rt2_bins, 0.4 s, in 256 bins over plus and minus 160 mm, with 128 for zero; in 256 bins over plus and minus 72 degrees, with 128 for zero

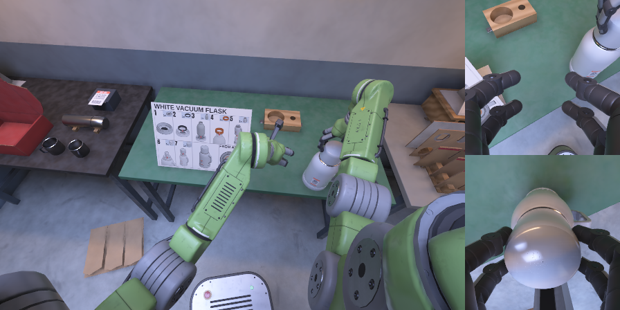R 500 -445 228, 0 0 -100, -64 -77 0, 60, tips 19 -38 146, 18 38 146, -18 40 146, -18 -39 146. L 490 -209 289, 48 -48 -73, -70 -71 0, 46, tips 18 31 147, 18 -31 147, -18 -31 147, -18 31 147. Base. Camera 105 -12 846, 57 -8 -82, -14 -99 0

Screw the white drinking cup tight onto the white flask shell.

0 128 128 124 128 128 126 165 128 128 128 128 128 128 128 128 128 128 128 128 128 128 128 128 128 128 163 128 128 128 128 128 128 128 128 128 128 128 128 128 128 128
